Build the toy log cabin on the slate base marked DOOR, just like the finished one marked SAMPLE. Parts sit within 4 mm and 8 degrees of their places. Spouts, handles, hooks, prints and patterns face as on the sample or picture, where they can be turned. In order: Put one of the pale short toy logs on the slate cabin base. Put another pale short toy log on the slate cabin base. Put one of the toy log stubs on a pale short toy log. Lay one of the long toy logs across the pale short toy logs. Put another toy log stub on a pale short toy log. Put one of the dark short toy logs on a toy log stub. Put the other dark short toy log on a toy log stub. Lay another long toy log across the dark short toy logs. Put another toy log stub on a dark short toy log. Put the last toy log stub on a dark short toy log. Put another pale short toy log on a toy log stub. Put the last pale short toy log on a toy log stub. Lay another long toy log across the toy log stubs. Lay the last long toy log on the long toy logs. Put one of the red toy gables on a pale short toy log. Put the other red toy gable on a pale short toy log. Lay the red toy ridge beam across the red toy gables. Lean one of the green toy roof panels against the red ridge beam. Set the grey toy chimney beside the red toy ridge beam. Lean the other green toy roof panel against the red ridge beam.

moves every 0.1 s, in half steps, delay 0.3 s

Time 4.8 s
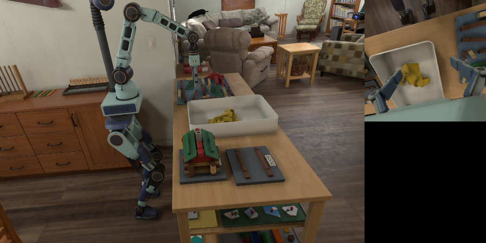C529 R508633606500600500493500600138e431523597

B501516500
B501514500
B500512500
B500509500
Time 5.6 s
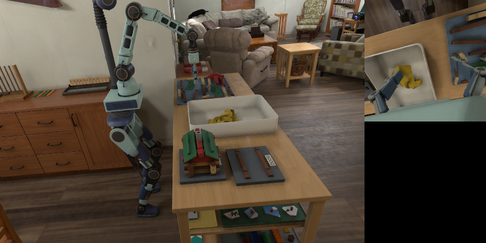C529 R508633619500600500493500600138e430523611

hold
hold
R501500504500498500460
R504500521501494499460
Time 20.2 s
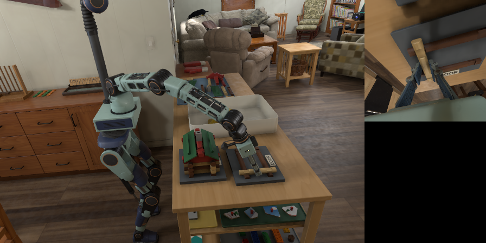C529 R568682452539592502495500600029e470588494

R482458504
R470440523499496501500
R461438549496490504494
R457452580494484506500
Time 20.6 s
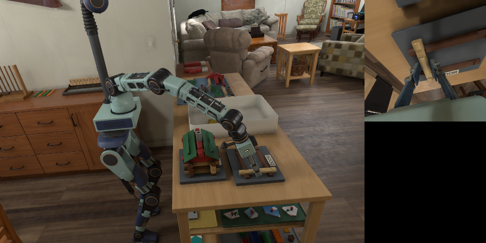C529 R567681452539592502495500600033e469586494

R457470605493480507500
R458480618493478510500
R458482621493478510500
R458482618494478508500
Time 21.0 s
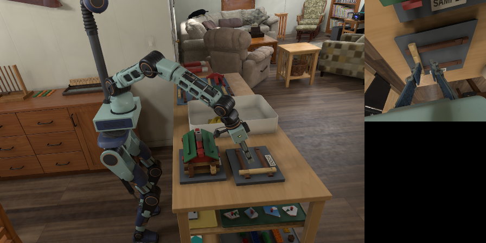C529 R559669462537593502488503599027e463566498

R458482621494478508500
R459482619494478508500
R459482619494478508500
R458482618494478508500
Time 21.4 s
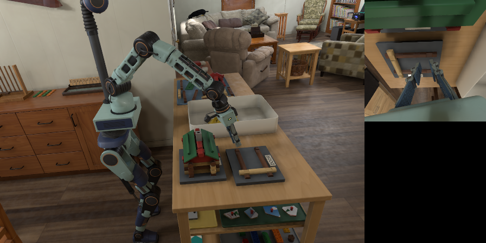C529 R549664488532595501471508595027e458548511

R458482621496478507500
R459486619496478507500
R459488619496478510500
R459494619496478510500
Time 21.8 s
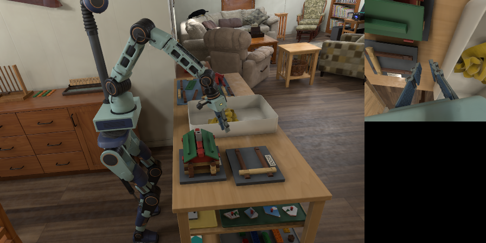C529 R540660514527596501456512589027e454537525

R459498622497478508500
R459502619496478507500
R458502621496478507500
R457502619497478508500
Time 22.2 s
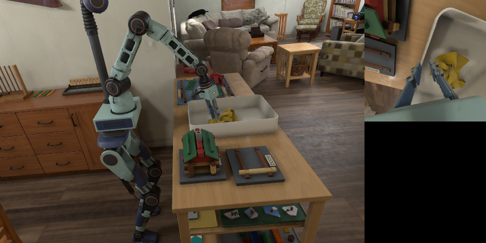C529 R530657540522598501441513580027e449531538

R458500618498478507500
R459502619498478507500
R459502619497478508500
R459502622497478508500
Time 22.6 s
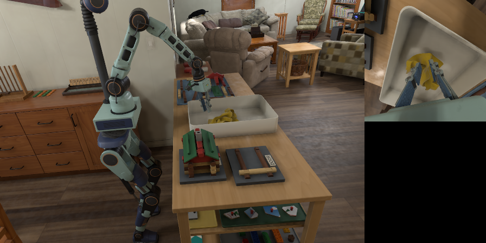C529 R520658566517599500428512568027e447528549

R458502621498478507500
R456502622498478507500
R459502619498478507500
R458510618498476507500
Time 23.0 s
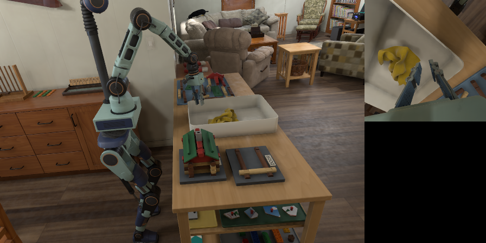C529 R511658592512599500417510555027e447529559

R458516618501476507500
R458524621501478507500
R459528617500478506500
R459530617500478506500
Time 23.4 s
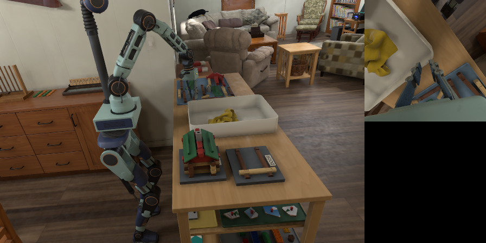C529 R501659618507600499408506539027e450532570

R459530617501478507500
R459530617501478507500
R459530614501478507500
R461528610503478506500
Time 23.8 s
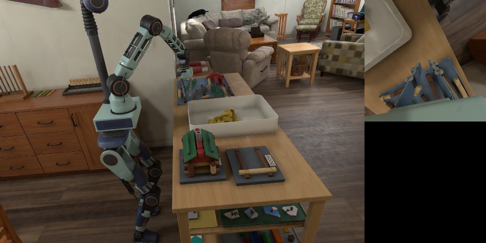C529 R491665644502600499403502523027e456541584

R464526601503480506500
R469526583501484504500
R478526560503486503500
R485522539504490502500
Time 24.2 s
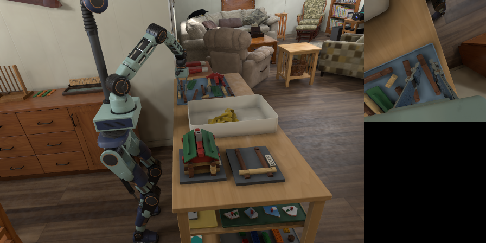C529 R482671669496600499400496507027e459555600

R492514521
R497506508501498501500
hold
hold
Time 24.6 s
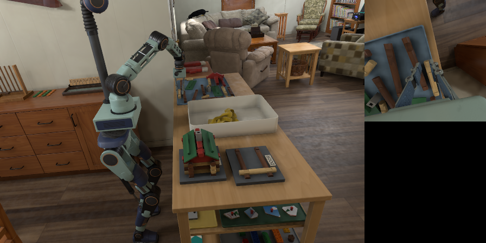C529 R476676683493600499400493496027e458565609

hold
R497504497e504500496
R494508497e504500496
R496516496e503504500
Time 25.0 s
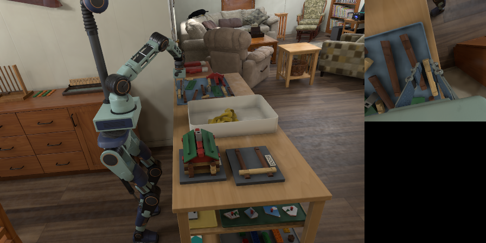C529 R476677684492600499400492495027e459566610

R496524498e503510503
R497528500
R499524501
R500516500
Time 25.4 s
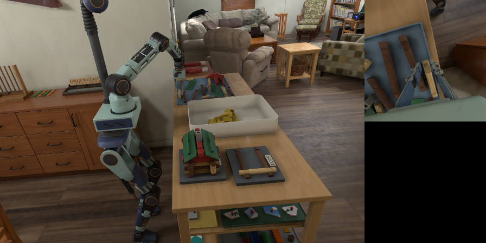C529 R475679683493600500400493495027e459567610

hold
hold
R500500500500500500473
hold
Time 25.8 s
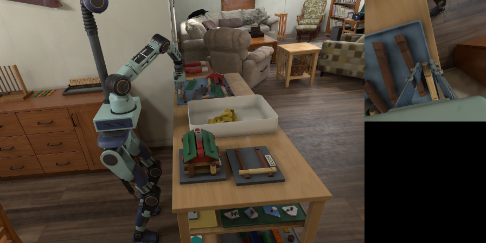C529 R475684684492600499400492495026e460570611

R500502500
hold
hold
hold
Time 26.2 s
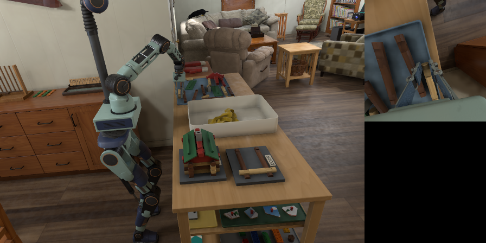C529 R475684683492600500400492495023e460570611

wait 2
R503480497
R506458492500502500500
R513442468501510499500
R524442441499516499500
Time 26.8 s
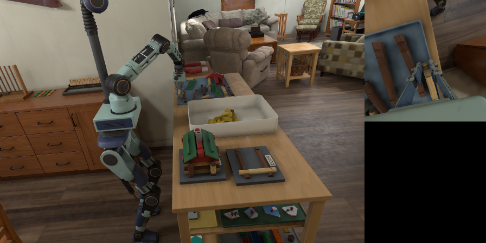C529 R475684683492600500400492495022e460570611

R534452414500520500500
R539464396499524501500
R541470386499526501500
R539470388497526500500
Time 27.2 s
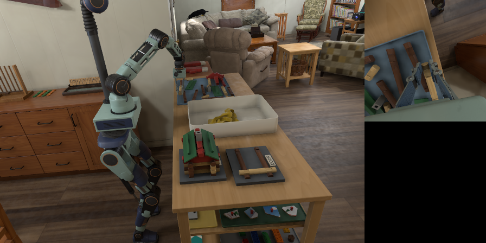C529 R478674677494600500400494502022e459560604

R539470388499526499500
R540470389499524499500
R540470389499524501500
R540472389499524501500
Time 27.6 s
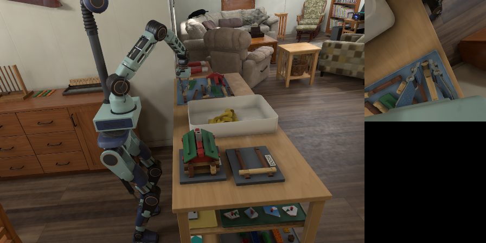C529 R487666653494600501402494521022e459546587

R541472386497524500500
R539474388499526499500
R539476388500526500500
R541478386499524501500
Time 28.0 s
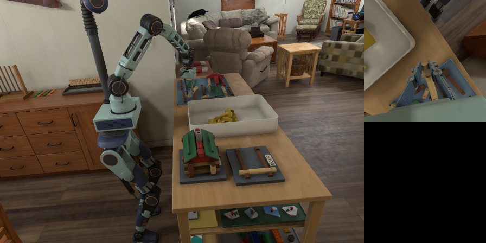C529 R496660629495600502408494539022e456537572

R542478385499524501500
R541482386500524500500
R541488386499526499500
R542494385499526499500
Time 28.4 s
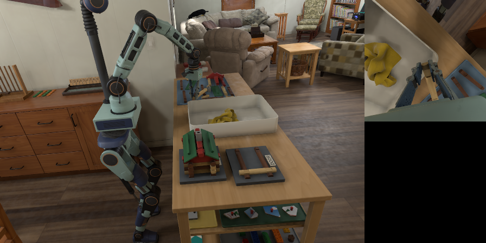C529 R505655604495600503417494556022e452532560

R542496385500524500500
R541498383500524500500
R541498383499526499500e512512455
R541498386499526499500
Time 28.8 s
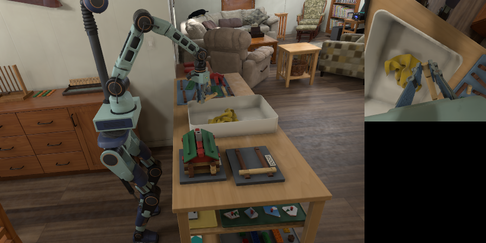C529 R515652579496600504429494570022e451530551

R541498383500526500500
R542498385500524500500
R541498386500524500500
R539502385499526499500
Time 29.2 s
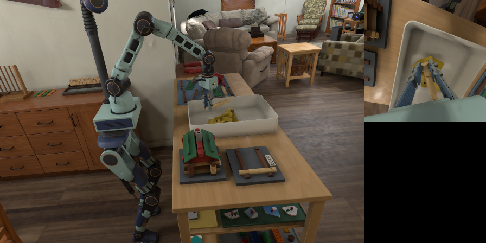C529 R524651554497600505444494583022e454533541

R541516386499526499500
R539530390500524500500
R539544393500524500500
R537554398499526499500
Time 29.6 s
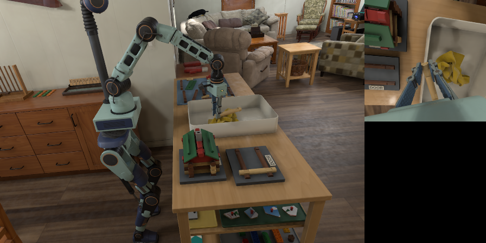C529 R534651528497600506461493592022e459539532

R533558404499524499500
R531554414499522499500
R524550433500518497500
R518546452500514497500
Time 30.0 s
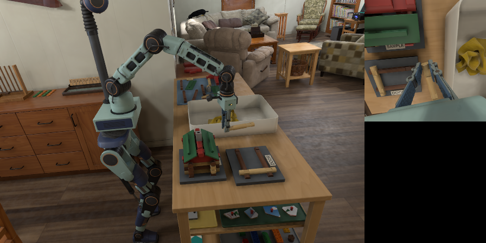C529 R543660505497600507479493598022e468552522

R510534473499510499500
R506522489
hold
R500502500
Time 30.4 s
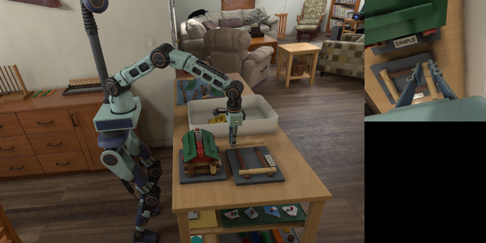C529 R548671490499600508493492599022e474566514

hold
hold
R499510501
R499522501
